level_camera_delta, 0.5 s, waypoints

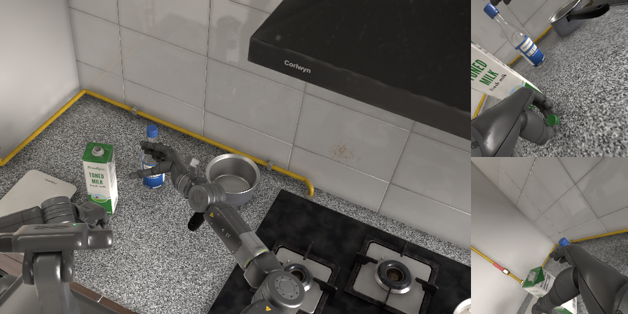R -159 1083 1037, -97 17 14, 14 0 99, 96, tips 15 -10 124, 21 103 125, 4 104 126, -13 105 122, -28 103 103. L -279 1315 965, 0 100 0, -44 0 -90, 18, tips 15 -28 124, 24 -60 125, 5 -62 125, -10 -40 59, -21 -40 54. Camera 1330, 6 71 70, 100 -8 0

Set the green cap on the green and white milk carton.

R500500500t500500500i500501500m500500500r500499500l500501500 L500470500504487497486t503472490i498513495m500512494r499498497l500499498
